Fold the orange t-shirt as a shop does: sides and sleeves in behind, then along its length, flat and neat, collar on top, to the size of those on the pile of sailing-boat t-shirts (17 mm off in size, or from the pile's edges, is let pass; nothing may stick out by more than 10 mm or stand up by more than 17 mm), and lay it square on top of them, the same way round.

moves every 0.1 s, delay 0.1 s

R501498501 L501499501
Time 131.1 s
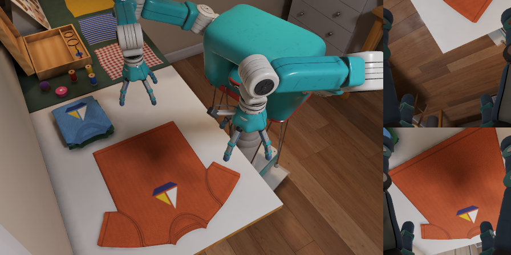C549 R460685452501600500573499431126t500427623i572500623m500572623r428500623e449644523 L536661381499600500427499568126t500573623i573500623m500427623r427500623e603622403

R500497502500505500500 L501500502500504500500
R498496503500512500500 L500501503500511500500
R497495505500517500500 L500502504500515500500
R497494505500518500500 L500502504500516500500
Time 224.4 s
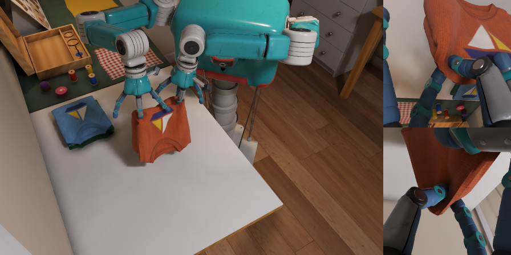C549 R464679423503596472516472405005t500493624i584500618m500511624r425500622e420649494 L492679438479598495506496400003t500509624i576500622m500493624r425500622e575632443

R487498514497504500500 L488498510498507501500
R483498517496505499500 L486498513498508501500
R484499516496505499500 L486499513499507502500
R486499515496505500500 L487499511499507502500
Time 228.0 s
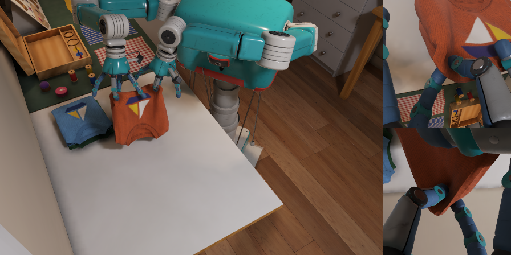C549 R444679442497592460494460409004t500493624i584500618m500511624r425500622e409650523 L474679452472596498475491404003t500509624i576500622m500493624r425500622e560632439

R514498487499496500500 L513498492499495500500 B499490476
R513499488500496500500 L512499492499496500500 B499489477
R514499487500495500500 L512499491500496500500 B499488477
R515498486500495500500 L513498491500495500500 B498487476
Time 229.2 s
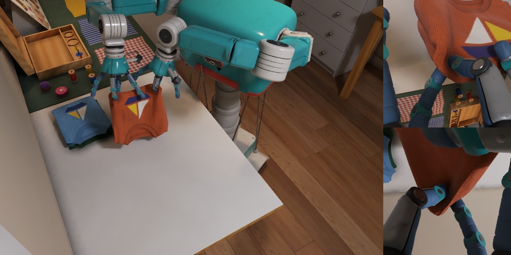C549 R444679442497591460494460409004t500493624i584500618m500511624r425500622e419651528 L474679452472596498475491404003t500509624i576500622m500493624r425500622e555630424

R514498489500496500500 L512498493500496500500 B497478478
R511498490500496500500 L510498494499497500500 B497476481
R512499489500496500500 L511498493499496500500 B497475484
R513498489500497501500 L512498494500496500500 B497475484
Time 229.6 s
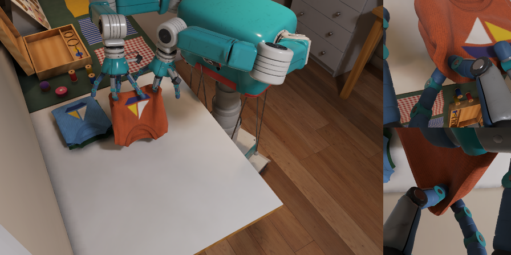C549 R444679442497591460494459409004t500493624i584500618m500511624r425500622e423651529 L474680451472596498475490404003t500509624i576500622m500493624r425500622e553629421

R511498491500497501500e508497490 L511498494500497500500 B497474486
R510498491500497500500e507497492 L509499494500497500500e510496497 B497473487
R509498492499497500500e506498492 L508498495500497500500 B497472489
R509498493499497500500 L508498496500497500500 B496472491
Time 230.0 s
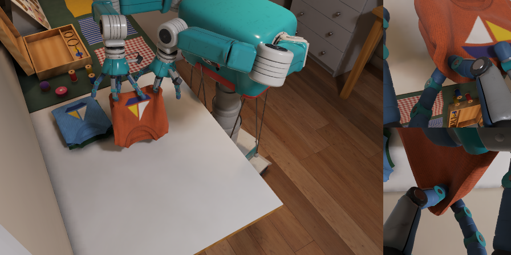C549 R444679441497592460495460409004t500493624i584500618m500511624r425500622e426650530 L474680451472596497476490403003t500509624i576500622m500493624r425500622e552628418

R509498494 L508499497500498500500 B496471492
R507498496500498500500 L506498498500498500500 B496471490
R503499498 L503498499 B496471494
R504499497500499500500 L503498498500499500500 B496470496
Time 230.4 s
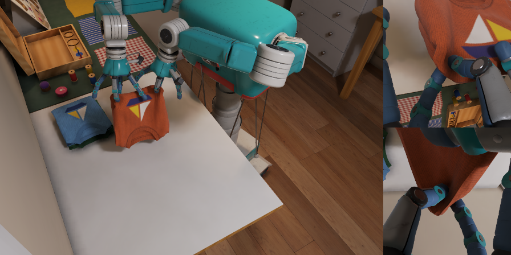C549 R445679440497591459496459409004t500493624i584500618m500511624r425500622e428650530 L475679450472596497478491403003t500509624i576500622m500493624r425500622e552627416

R506498497500499500500 L505498499500499500500
R506498497500499500500 L506499499500499500500 B497470498
R507499498500498500500 L506499499500499500500 B498470497
R507499498 L507499500500498500500 B500469497
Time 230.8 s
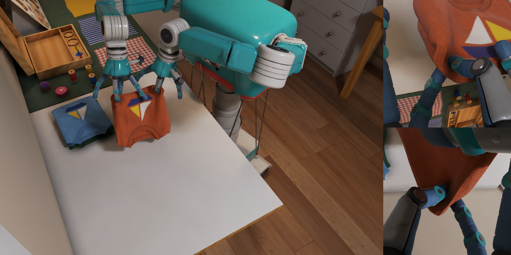C549 R445679440497591459496459409004t500493624i584500618m500511624r425500622e429650529 L475679450472596497477491403003t500509624i576500622m500493624r425500622e552627415

R511498498500498500500 L511498500500498500500 B501469496
R513498498500497500500 L513498500500498500500 B503468500
R519499495500496500500 L517499499500496500500 B504467499
R520498495500496500500 L518498499500496500500 B506466501
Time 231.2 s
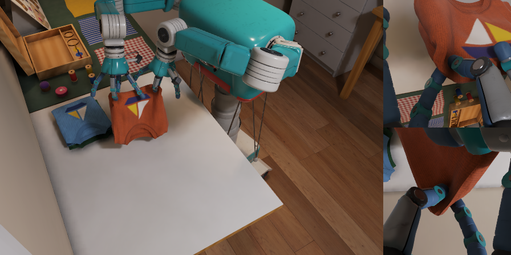C549 R443679442496591460494459409004t500493624i584500618m500511624r425500622e429650531 L473679451472596498475491404003t500509624i576500622m500493624r425500622e547626411

R522498494500496500500 L521498499500496500500 B507465502
R524498494500496500500 L522498499500496500500 B507465500
R524499495500496500500 L522499500499495500500 B507464499
R523499496500496500500 L522499501499495500500 B508463499
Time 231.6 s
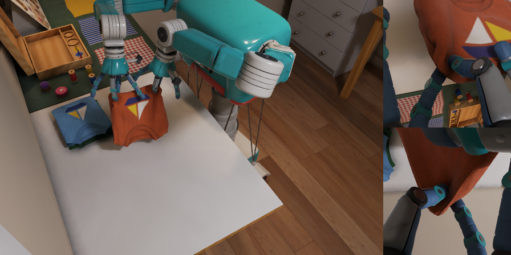C549 R444679441496591460494460409004t500493624i584500618m500511624r425500622e429650531 L474679451472596498475491404003t500509624i576500622m500493624r425500622e543625405

R523499496499496500500 L522499500500496500500 B509462499
R523499495500495500500 L522498499500496500500 B508461499
R523498496500495500500 L521498500500496500500 B507461500
R523497496500496500500 L522498501500496500500 B507460502
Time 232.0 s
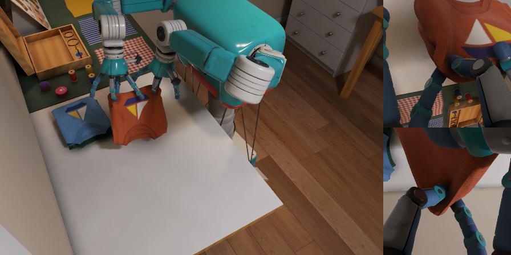C549 R443679441497591460494460409004t500493624i584500618m500511624r425500622e427650531 L473679451472596498475490404003t500509624i576500622m500493624r425500622e536623399

R522498495500496500500 L521499499500496500500 B507459503
R519499495500496500500 L518499499500496499500 B506458504
R518499496500497500500 L516498500500496499500 B505457506
R515498497500497500500 L514498500500497500500 B503457510
